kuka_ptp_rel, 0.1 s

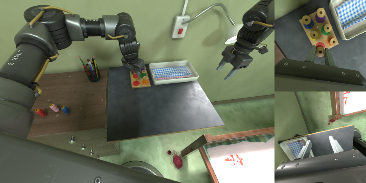R joints 112 20 -130 62 -71 33 -161, 653 -308 162, 0 0 -100, -93 -36 0, 60. L joints 97 21 -101 88 -72 -4 140, 617 143 96, 24 -7 -97, -31 -95 -1, 29. Torso joints 676. Base. Camera 123 16 565, 60 14 -78, 23 -97 0

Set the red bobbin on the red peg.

R: PTP_REL {A1 -0.37, A2 0.33, A3 0.20, A4 0.41, A5 0.35, A6 -0.54, A7 0.29}
L: PTP_REL {A1 -0.68, A2 -0.02, A3 -0.02, A4 0.01, A5 0.25, A6 -0.68, A7 -0.07}
L: GRIP(0.4)
SET_torso({t1 4.5})
